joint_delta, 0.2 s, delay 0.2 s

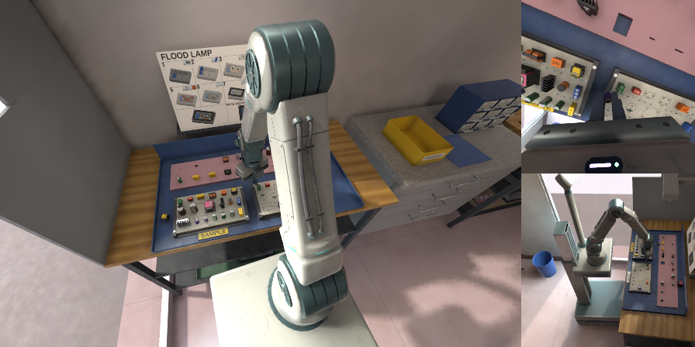R joints -3 24 -1 127 2 29 -21, 450 11 895, 0 0 -100, 36 -93 0, 11. Torso joints 525. Base. Head -18 51. Camera -4 127 1531, 60 -19 -78, -31 -95 0

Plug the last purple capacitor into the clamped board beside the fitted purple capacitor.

R590440439617538447521489 E501500
